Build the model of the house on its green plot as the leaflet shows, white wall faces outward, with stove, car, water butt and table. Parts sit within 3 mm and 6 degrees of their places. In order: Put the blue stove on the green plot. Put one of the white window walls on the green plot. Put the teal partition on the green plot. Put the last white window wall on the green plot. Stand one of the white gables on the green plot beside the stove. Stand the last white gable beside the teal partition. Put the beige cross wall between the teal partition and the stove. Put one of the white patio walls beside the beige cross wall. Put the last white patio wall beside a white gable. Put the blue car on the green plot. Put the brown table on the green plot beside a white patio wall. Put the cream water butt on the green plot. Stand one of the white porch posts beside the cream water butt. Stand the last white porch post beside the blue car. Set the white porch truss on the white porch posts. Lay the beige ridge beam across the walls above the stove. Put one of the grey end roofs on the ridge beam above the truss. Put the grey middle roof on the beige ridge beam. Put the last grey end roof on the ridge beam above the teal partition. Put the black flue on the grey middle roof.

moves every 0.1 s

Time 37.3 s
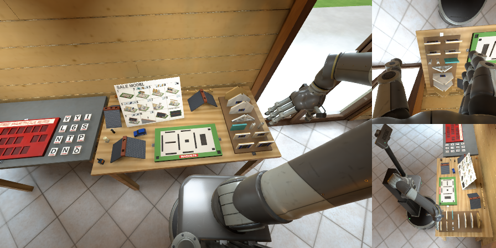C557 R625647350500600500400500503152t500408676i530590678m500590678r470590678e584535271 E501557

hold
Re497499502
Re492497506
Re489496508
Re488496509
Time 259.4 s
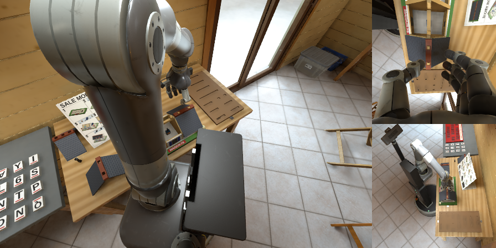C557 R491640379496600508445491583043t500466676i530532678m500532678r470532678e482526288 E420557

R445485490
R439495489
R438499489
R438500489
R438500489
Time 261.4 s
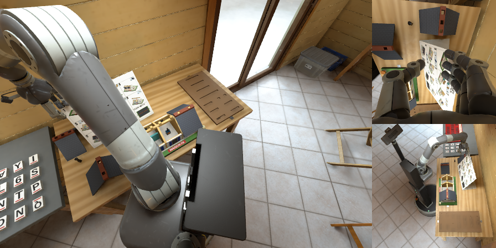C557 R353638355496600506445493583043t500466676i530532678m500532678r470532678e445539312 E420557

R440506490e458527513
R443516490e457530510
R451529491e460532508
R471545495e472526508
R490556499e484520510
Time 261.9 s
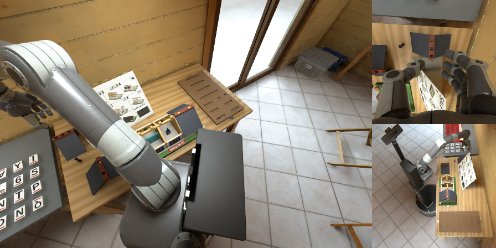C557 R329654350497600506445493583043t500466676i530532678m500532678r470532678e423556318 E420557

R500558501e490517511
R502555501e491516511
R501542500e493512508
R502528500e496508505
R502515501e498505503
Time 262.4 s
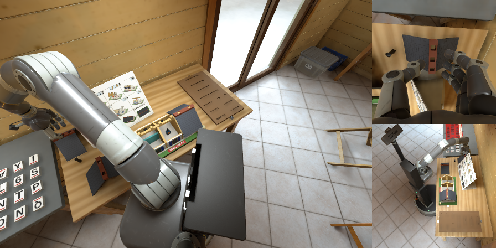C557 R329678350496600507445492583043t500466676i530532678m500532678r470532678e418564322 E420557

R501508501e499502502
R501503500500501500500e500501501
R501501500
hold
hold
R500505500t500505500i500494500m500495500r500495500
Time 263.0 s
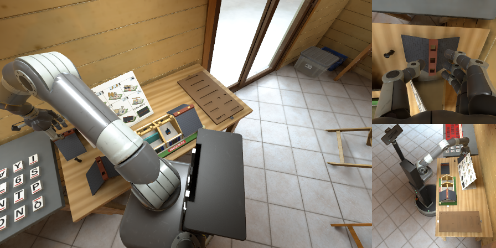C557 R329679351496600507446492584043t500466676i530532678m500532678r470532678e417565323 E420557

R499511500
R499514500t500505500m500495500r500495500
R500512500t500505500i500494500m500495500r500495500
R501507500t500505500i500494500m500495500r500495500
R500504500t500505500i500494500m500495500r500495500
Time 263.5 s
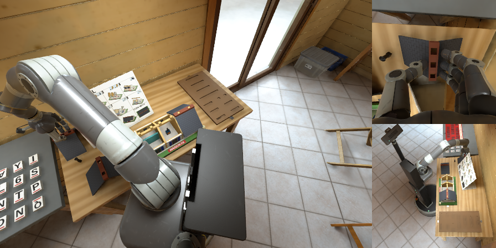C557 R329685351496600507446492584029t500473676i530524678m500525678r470525678e416568324 E420557

Rt500505500i500494500m500495500r500495500
Rt500505500i500494500m500495500r500495500
Rt500499500i500494500m500495500r500495500
Ri500499499m500495500r500495500
Ri500500499m500495500r500501500
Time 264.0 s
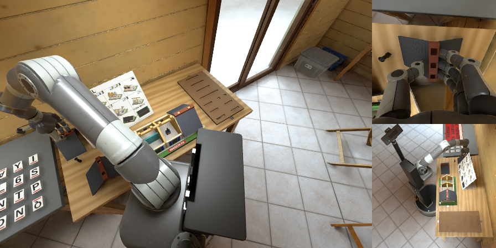C557 R329685351496600507446492584020t500475676i530518679m500518678r470519678e415568324 E420557

Rm500495500r500501500
Rt500507498i500496499m500498499r500497499
Rt500517494i500490497m500493497r500491497
Rt500526489i500485495m500488494r500486495
Rt500527488i500485495m500486494r500486495
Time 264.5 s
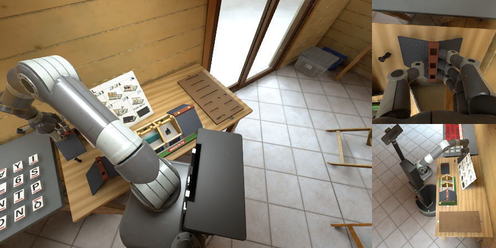C557 R329685351496600507446492584016t500477675i530516678m500516678r470517678e415568324 E420557

hold
hold
R500491500
R500481500
R500467500
R500457500
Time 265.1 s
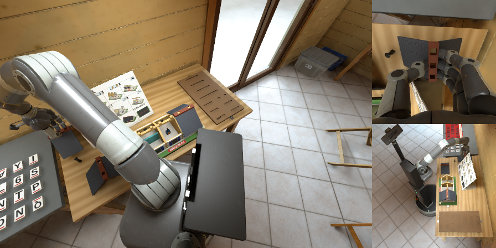C557 R329675351495600507446492584016t500477675i530516678m500516678r470517678e418564322 E420557

R500452500
R500452500
R500452500e510486494
R500452500e509488495
R500452500
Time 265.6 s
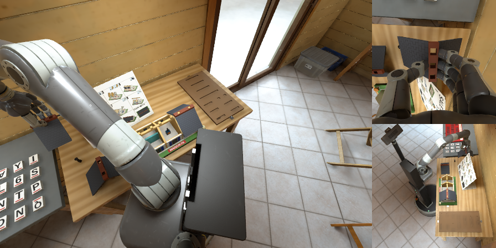C557 R329648351495600507446492584016t500477675i530516678m500516678r470517678e423555318 E420557

R500453499
R500452500
R504453501
R514457502
R525462502
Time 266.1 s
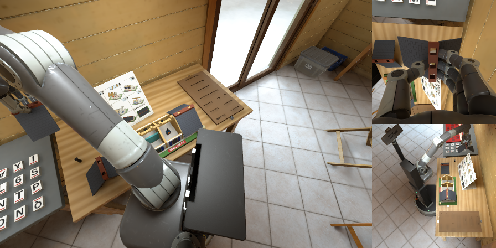C557 R332625351495600507446492584016t500477675i530516678m500516678r470517678e428549313 E420557

R535469503
R541477503
R544483504e536478490
R546487504
R547490505
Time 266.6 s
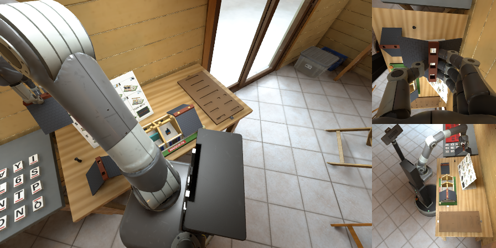C557 R357612353495600507446491584016t500477675i530516678m500516678r470517678e447536306 E420557

R547492504
R547495504
R548496505
R548497505
R547497504
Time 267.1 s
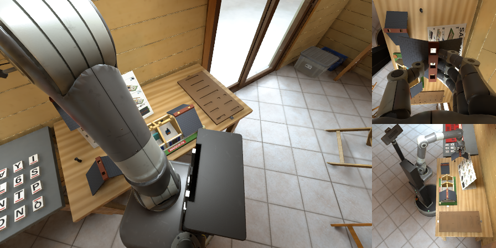C557 R384609355495600507446491584016t500477675i530516678m500516678r470517678e463528292 E420557

R547498504
R548499504
R548500504t500525489i500485494
R547500505
R546500509
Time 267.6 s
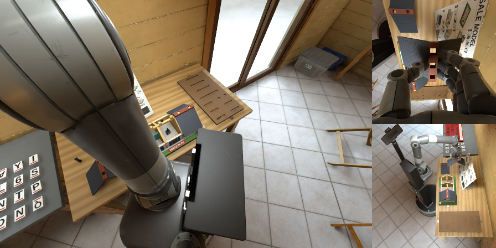C557 R410609358495600507446491584016t500477675i530516678m500516678r470517678e473525277 E420557

R544500513
R542501519
R541501523
R542502523
R543503521
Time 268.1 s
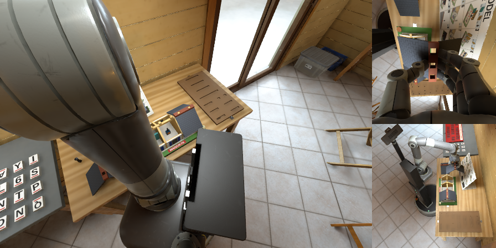C557 R435610369495600507446492584016t500477675i530516678m500516678r470517678e476524274 E420557

R544504518
R544505516
R545506513
R545508510
R545511508
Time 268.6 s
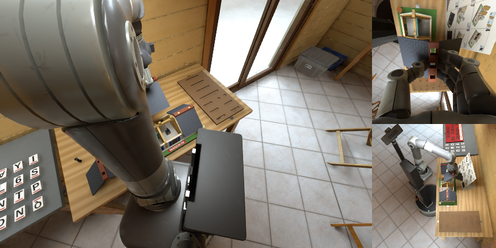C557 R460614376495600507446492584016t500477675i530516678m500516678r470517678e478524276 E420557

R544515505
R535524499
R524533493
R512540490
R504544488
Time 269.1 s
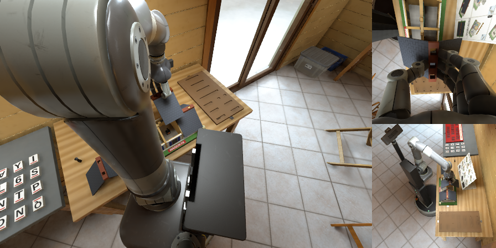C557 R474631374495600506446492584016t500477675i530516678m500516678r470517678e479525278 E420557

R500545486
R500544484
R500542482
R500539481
R500530484
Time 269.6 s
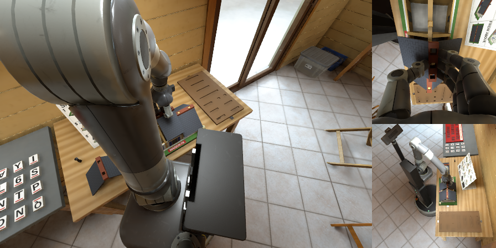C557 R474653365496600506446492584016t500477675i530516678m500516678r470517678e478525282 E420557

R500520490
R500512495
R500507498
hold
R500500500
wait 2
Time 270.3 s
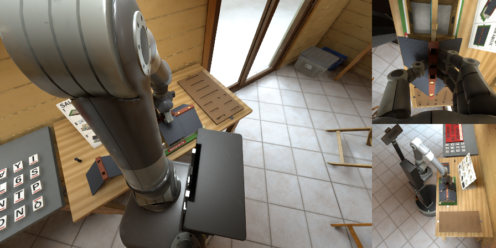C557 R474660363496600507446492584016t500477675i530516678m500516678r470517678e478525284 E420557

R500503501500501500500
R500506502500501501500
R500505502t500525490i500484493
R500503501
R500504499
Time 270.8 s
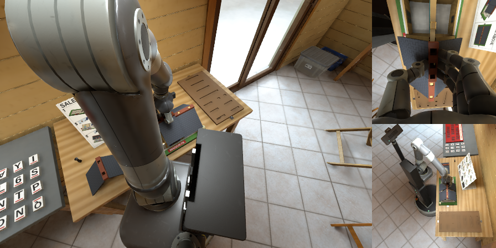C557 R474662363495600507447492584016t500477675i530515678m500516678r470517678e478525287 E420557

R500506499
R500507500
R500508500
R500507500
R500505500
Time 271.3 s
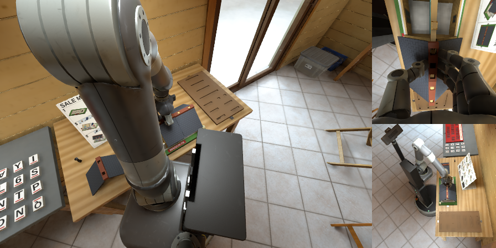C557 R474666363495600507447492584016t500477675i530515678m500516678r470517678e477526290 E420557

R500503500
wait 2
Rt500513496i500492497m500493498r500493498
R500500500t500501500i500499500m500499500r500499500
Rt500498500i500501500m500502500r500501500
R500500500t500497500i500503500m500503500r500503500
Rt500497500i500504500m500504500r500504500
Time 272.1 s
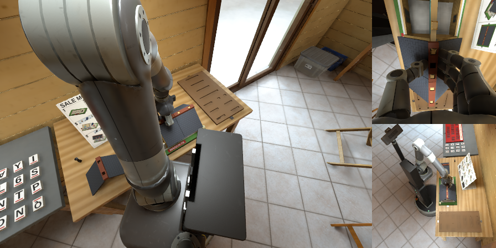C557 R474667363495600507447492584021t500474676i530518678m500519678r470519678e477526291 E420557

Rt500493500i500511500m500510500r500510500
Rt500492500
R500496500i500508500m500508500r500507500
R500488500t500495500i500507500m500507500r500506500
R491482498500505500500t500499500
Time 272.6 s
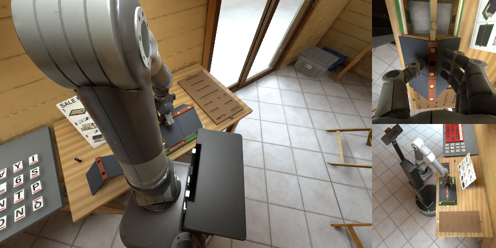C557 R474665363495600507447491584040t500466676i530529678m500529678r470529678e478526288 E420557

R474482494499514500500m500503500
R459486490498521499500
R451492489499523499500
R449496487499523500500
R449498482499523500500
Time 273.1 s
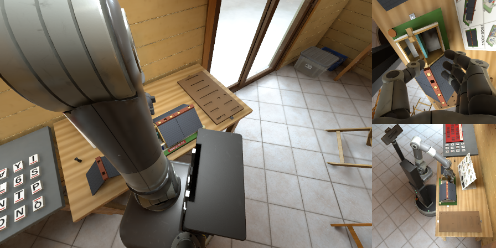C557 R449658357499600506485494599043t500466676i530532678m500532678r470532678e476525282 E420557

R449499478499523500500
R449500472499523501500
R450500466500523501500
R453500460500524500500
R456500455500525500500
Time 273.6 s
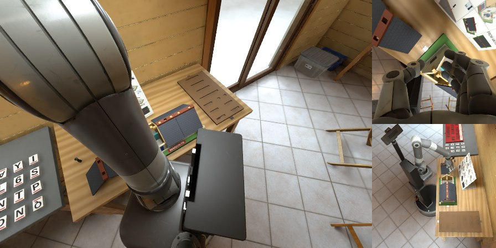C557 R422658338503600506531493595043t500466676i530532678m500532678r470532678e472525280 E420557

R462503452500524501500
R469505450500524501500
R474509450500525500500
R476514452500525500500
R475522459500523500500
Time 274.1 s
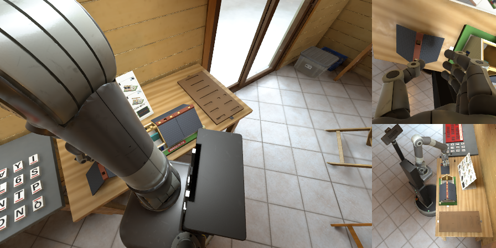C557 R406662314506600506567491574043t500466676i530532678m500532678r470532678e468525279 E420557

R473532469500520500500
R477535481499515500500e463511529
R488529492499507501500e473510522
R497520498e485506513
R501511500
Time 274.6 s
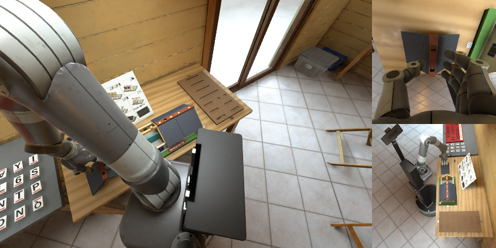C557 R397678304508600505582491557043t500466676i530532678m500532678r470532678e451530291 E420557

R500505501
R500502501
hold
hold
R501505500t500505500i500496500m500495500r500496500
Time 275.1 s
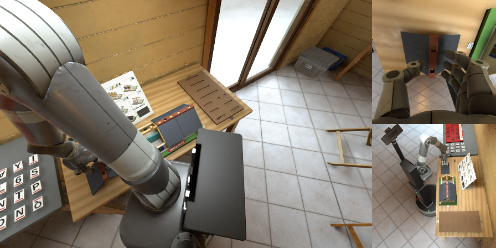C557 R397679304507600505582492557043t500466676i530532678m500532678r470532678e450531292 E420557

R501511499i500495500m500494500r500495500
R500513499t500505500i500495500r500495500
R500512500t500505500i500495500m500494500r500495500
R501508500t500505500i500495500m500494500r500495500
R500504500t500505500i500495500m500494500r500495500
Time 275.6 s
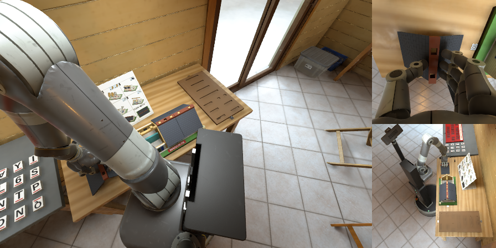C557 R397685304507600504582492557026t500474676i530525678m500523678r470524678e446533294 E420557

Rt500505500i500495500m500494500r500495500
Rt500505500i500495500m500494500r500495500
Rt500501500i500495500m500494500r500495500
Rt500499500i500495500m500499500r500495500
Ri500495500r500499500
Rt500508498i500498499m500495498r500498499
Rt500519493i500494497m500490496r500493497
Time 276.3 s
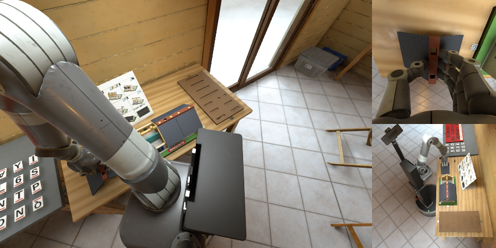C557 R397685304507600504582492557020t500475676i530518679m500518679r470518678e445533295 E420557

Rt500528488i500489495m500485494r500488495
Rt500528487i500487495m500484494r500486495
Rr500486495
Ri500487495m500483494
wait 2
R500491500
R500481500
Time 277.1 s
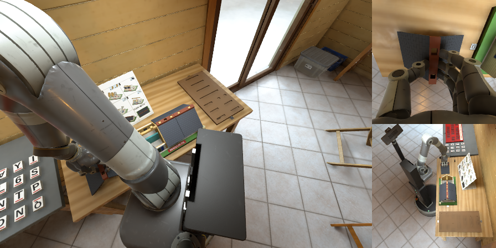C557 R398683304507600505582492557016t500478676i530518678m500517678r470517678e447532294 E420557

R500467501
R500458501500501500500
R500463500
R500475499
R499488500
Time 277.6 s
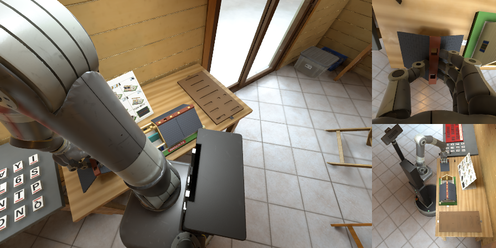C557 R397666304506600505582492557016t500478676i530518678m500517678r470517678e460527284 E420557

hold
hold
hold
B499500500
B490500500
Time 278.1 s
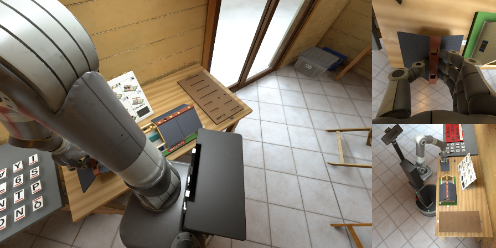C557 R397665304507600505582492557016t500478676i530518678m500517678r470517678e461527284 E420557

B476500500
B463500501
B456500501
B459500501
B470500501
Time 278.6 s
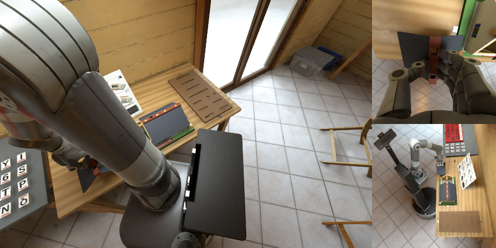C557 R397665304507600505582492557016t500478676i530518678m500517678r470517678e458527284 E420557

B486500500
hold
hold
R500491500 B500500500
R502480501500499500500
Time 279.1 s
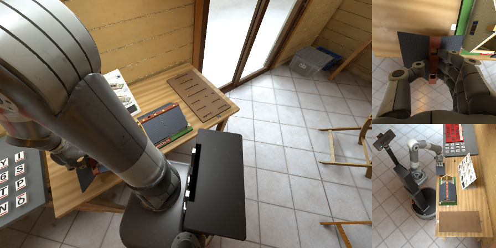C557 R397664304507600504582492557016t500478676i530518678m500517678r470517678e462526282 E420557

R503469503500497500500
R503460508500493500500
R499458516499488500500
R496462525499483500500
R498471534499477500500
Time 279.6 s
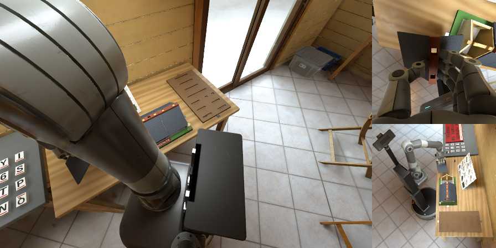C557 R397644311505600505570493571016t500478676i530518678m500517678r470517678e472525274 E420557

R504477540499472500500
R511485542499470500500
R515492541500468500500
R520497540500467500500
R523500539501468500500
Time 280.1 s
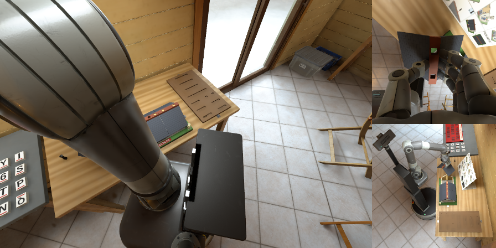C557 R405636335501600505512495599016t500478676i530518678m500517678r470517678e474525275 E420557

R526504537501467501500
R529508535501467500500
R531515529502468500500
R532523521502470500500
R528531509502478500500
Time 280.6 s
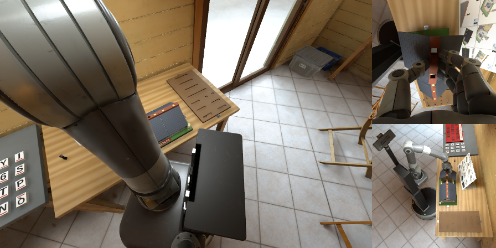C557 R422645351496600507454493589016t500479675i530518678m500518679r470518678e474525278 E420557

R522537500501485500500
R514533497501492500500
R505525499501497500500
R501515500
R500508500
